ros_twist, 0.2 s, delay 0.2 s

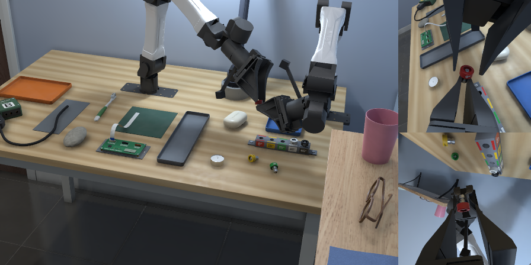R 306 126 149, 55 74 -38, -81 38 -45, 39. L 323 138 131, -14 -82 -56, -80 42 -42, 11. Camera 1678 316 835, -83 -22 -50, -27 96 2

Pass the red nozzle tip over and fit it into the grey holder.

right_twist: {linear: {x: 0.000, y: 0.000, z: 0.000}, angular: {x: 0.00, y: 0.00, z: 0.00}}
right_gripper: {position: 0.039}
left_twist: {linear: {x: 0.000, y: 0.000, z: 0.000}, angular: {x: 0.00, y: 0.00, z: 0.00}}
left_gripper: {position: 0.001}
